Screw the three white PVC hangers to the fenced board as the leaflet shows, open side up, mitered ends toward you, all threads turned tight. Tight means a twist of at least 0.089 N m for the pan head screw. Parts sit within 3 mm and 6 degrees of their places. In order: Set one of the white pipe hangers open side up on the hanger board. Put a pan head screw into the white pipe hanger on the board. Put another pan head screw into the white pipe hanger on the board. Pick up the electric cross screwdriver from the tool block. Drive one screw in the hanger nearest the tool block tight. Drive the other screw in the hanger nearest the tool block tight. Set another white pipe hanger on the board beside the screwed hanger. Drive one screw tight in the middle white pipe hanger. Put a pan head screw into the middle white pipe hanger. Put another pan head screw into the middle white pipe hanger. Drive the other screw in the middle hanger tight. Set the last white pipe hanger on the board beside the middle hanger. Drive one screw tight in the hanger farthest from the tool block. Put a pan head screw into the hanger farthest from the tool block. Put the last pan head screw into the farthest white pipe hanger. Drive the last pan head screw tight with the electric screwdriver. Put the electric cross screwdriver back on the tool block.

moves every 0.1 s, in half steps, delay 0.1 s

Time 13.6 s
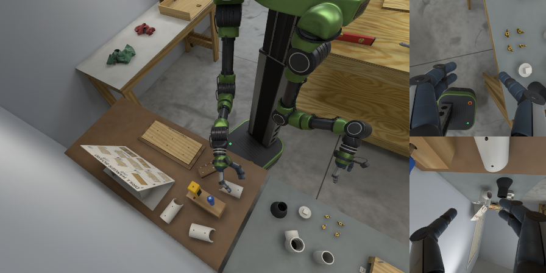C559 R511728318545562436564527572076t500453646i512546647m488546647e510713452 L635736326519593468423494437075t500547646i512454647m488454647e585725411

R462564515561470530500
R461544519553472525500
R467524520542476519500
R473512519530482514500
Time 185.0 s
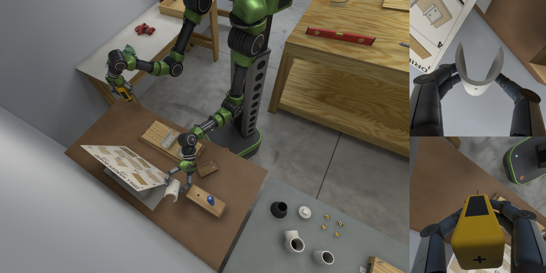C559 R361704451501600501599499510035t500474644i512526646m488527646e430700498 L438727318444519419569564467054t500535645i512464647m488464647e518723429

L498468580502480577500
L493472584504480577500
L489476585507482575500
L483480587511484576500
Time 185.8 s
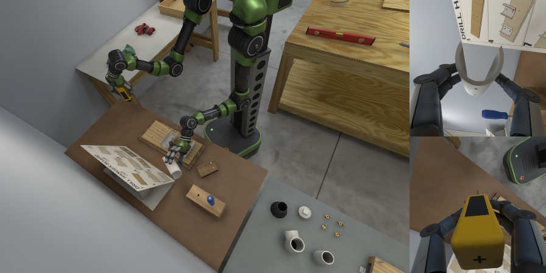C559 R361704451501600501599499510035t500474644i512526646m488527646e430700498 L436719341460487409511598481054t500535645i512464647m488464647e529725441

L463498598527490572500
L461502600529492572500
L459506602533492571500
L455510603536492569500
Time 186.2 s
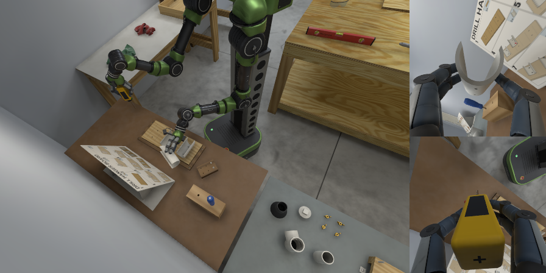C559 R361704451501600501599499510035t500474644i512526646m488527646e430700498 L431718357473486405469595495054t500535645i512464647m488464647e531725442

L450512605540494568500
L446516608542494566500
L444520610546494564500
L442524612549494563500
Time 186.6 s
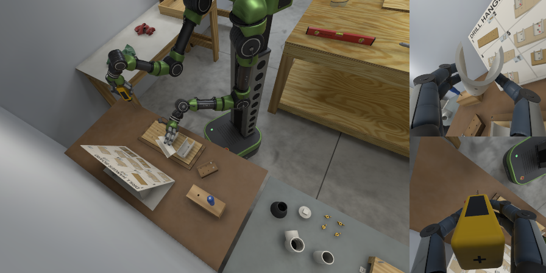C559 R361704451501600501599499510035t500474644i512526646m488527646e430700498 L423720373480498402438577511054t500535645i512464647m488464647e529725442

L437528613553494559500
L433530615555494555500
L429534618558494554500
L426538620558494550500
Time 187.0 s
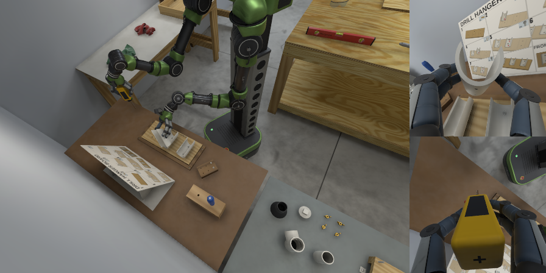C559 R361704451501600501599499510035t500474644i512526646m488527646e430700498 L415724388481515403418553524054t500535645i512464647m488464647e524725443

L424542619559492546500
L425544617559492540500
L432544606554492533500
L445544586545494526500
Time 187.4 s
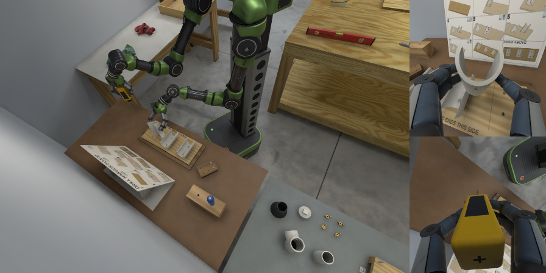C559 R361704452501600501599499510035t500474644i512526646m488527646e430700498 L403732409477542412407518532054t500535645i512464647m488464647e516724444

L462542558532496516500
L480540532
L494536515
L499528506
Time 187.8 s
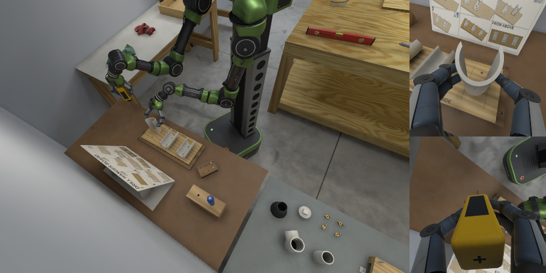C559 R361704452501600501599499510035t500474644i512526646m488527646e430700498 L395739420475556421405501531054t500535645i512464647m488464647e511722446

L502520502
hold
hold
hold
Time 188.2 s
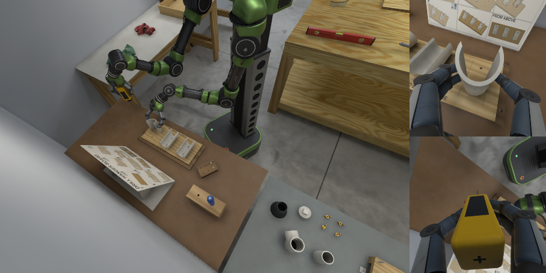C559 R361704452501600501599499510035t500474644i512526646m488527646e430700498 L395743421474557422405500531054t500535645i512464647m488464647e511722446

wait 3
L504498501
L504498499
hold
hold
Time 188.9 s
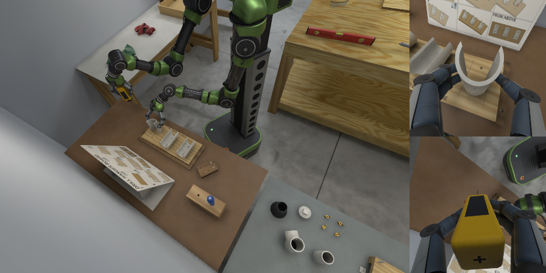C559 R361704452501600501599499510035t500474644i512526646m488527646e430700498 L395743420474557422405500531054t500535645i512464647m488464647e511723446

hold
Lt500491499i500509499m500508499
Lt500497500i500503500m500503500
Lt500501500i500499500m500499500
Lt500502500i500498500m500498500
Lt500503500i500497500m500497500
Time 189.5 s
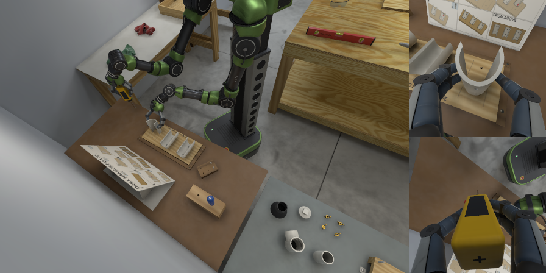C559 R361704452501600501599499510035t500474644i512526646m488527646e430700498 L395743420474557422405500531056t500537645i512463647m488464647e511723446

Lt500504500i500496500m500496500
L502500500t500507500i500493500m500494500
Li500495500
hold
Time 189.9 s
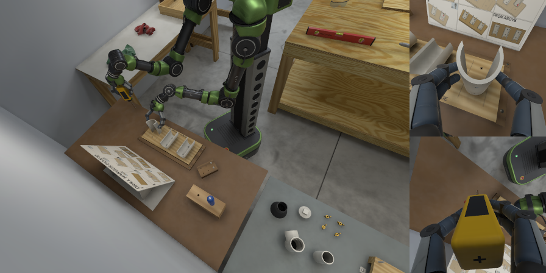C559 R361704452501600501599499510035t500474644i512526646m488527646e430700498 L395743420474557422405500531063t500540645i512460647m488461647e511723446

hold
L502498500502498500500
L504498501510500497500
L504496501523500493500
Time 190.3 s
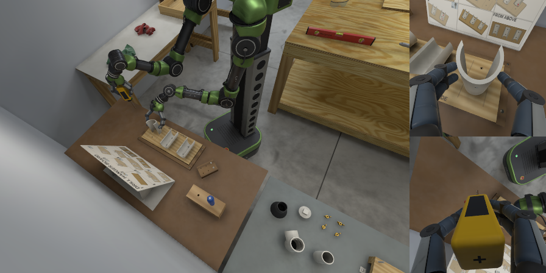C559 R361704452501600501599499510035t500474644i512526646m488527646e430700498 L395743420475557422405500531071t500545645i512456647m488457647e511723446

L504494499540504487500
L502494496557504483500
L501492494567504478500
L499492492573504477500
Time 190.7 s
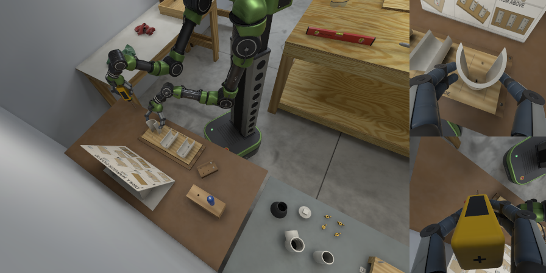C559 R361704452501600501599499510035t500474644i512526646m488527646e430700498 L395744420479574436405500532071t500545645i512456647m488457647e509722445

L499490492573502477500
L497490490576502475500
L497492490576502475500
L497492490576502475500
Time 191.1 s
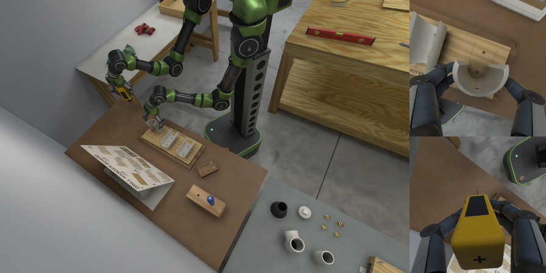C559 R361704452501600501599499510035t500474644i512526646m488527646e430700498 L395743419490595469406500533071t500545645i512456647m488457647e501719440

L499494490576500475500
L499494490576500475500
L499496490576500475500
L499498490576500475500
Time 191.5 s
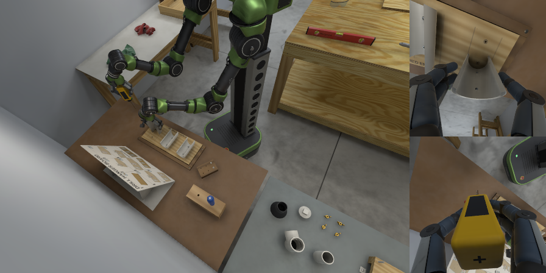C559 R361704452501600501599499510035t500474644i512526646m488527646e430700498 L395743419503600508406500534071t500545645i512456647m488457647e490715432

L499500490576500475500
L499500490576500475500
L499502490576500475500
L499502490571500477500
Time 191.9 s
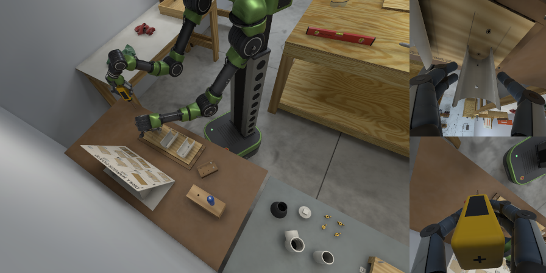C559 R361704451501600501599499510035t500474644i512526646m488527646e430700498 L395744418517587546406500534071t500545645i512456647m488457647e482708422

L501500492563498480500
L501500494550498484500
L502500498538498489500
L502500500527500491500
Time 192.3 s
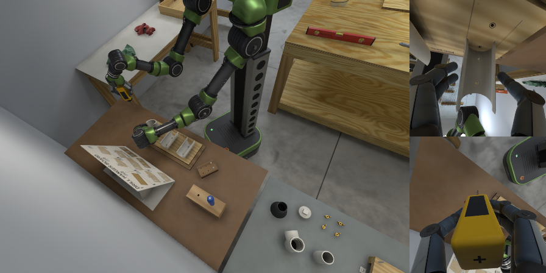C559 R361704451501600501599499510035t500474644i512526646m488527646e430700498 L394744417526565571406500534071t500545645i512456647m488457647e474699413

hold
hold
hold
hold
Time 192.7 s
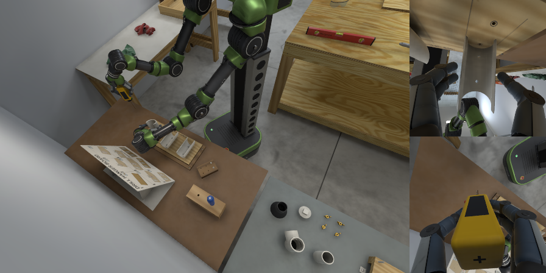C559 R361704451501600501599499510035t500474644i512526646m488527646e430700498 L394744417528557577406500534071t500545645i512456647m488457647e471694409

hold
Lt500496500i500504500m500504500
Lt500488500i500512500m500512500
Lt500488500
Lt500498500i500501500m500502500
Lt500496499i500503499m500502499
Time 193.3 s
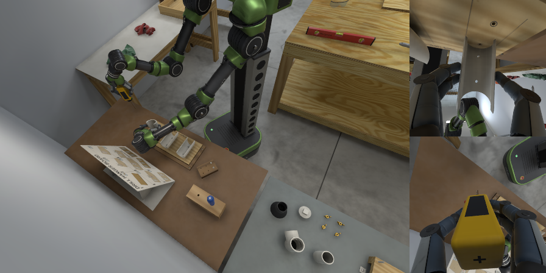C559 R361704451501600501599499510035t500474644i512526646m488527646e430700498 L394744417528558577406500534057t500538646i512463647m488464647e470694409

Lt500491498i500507498m500505498
L502496502t500488498i500509499m500508499
L504486502t500487498i500511499m500510499
L504476502
L504468502491500505500i500511498
L505464507481502510500
